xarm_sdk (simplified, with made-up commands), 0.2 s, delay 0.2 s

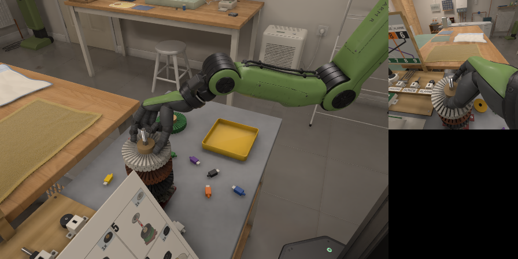R 623 -204 198, 46 41 -79, 69 -72 2, 34, tips 17 13 124, 15 82 125, 6 43 74, -10 40 66. Camera 604 251 594, -15 -76 -63, -98 21 -1
arm.set_servo_cartesian([623.0, -204.2, 198.2, 178.4, -37.8, 44.6])
arm.set_gripper_position(303)
arm.move_thumb(16.6, 13.3, 124.5)
arm.move_index(15.4, 81.6, 125.3)
arm.move_middle(6.4, 43.5, 74.3)
arm.move_ring(-9.8, 40.5, 66.4)

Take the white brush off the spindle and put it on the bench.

arm.set_servo_cartesian([623.2, -205.1, 198.1, 178.4, -37.6, 44.5])
arm.set_gripper_position(238)
arm.move_thumb(14.6, 17.8, 124.4)
arm.move_index(14.8, 75.3, 125.3)
arm.move_middle(6.4, 43.5, 74.5)
